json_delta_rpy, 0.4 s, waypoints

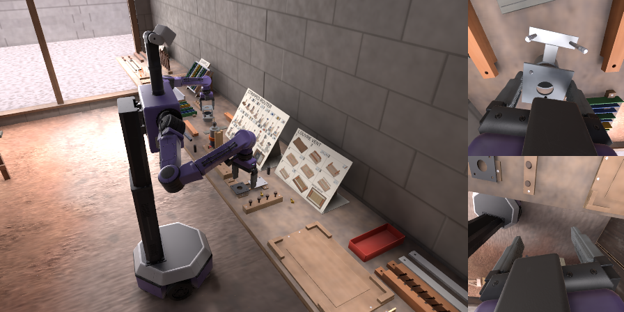R 330 -500 264, 0 1 -100, 49 -87 -1, 94. L 455 663 118, 0 0 -100, -99 16 0, 81. Base. Camera -87 -1625 1131, 27 81 -52, 95 -32 -1

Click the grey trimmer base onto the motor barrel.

{"right": {"position": {"x": -0.6, "y": -0.8, "z": -0.2}}, "left": {"position": {"x": 15.8, "y": -120.1, "z": 93.8}, "rotation": {"roll": -1.2, "pitch": -0.1, "yaw": 4.2}, "grip": 0.76}}
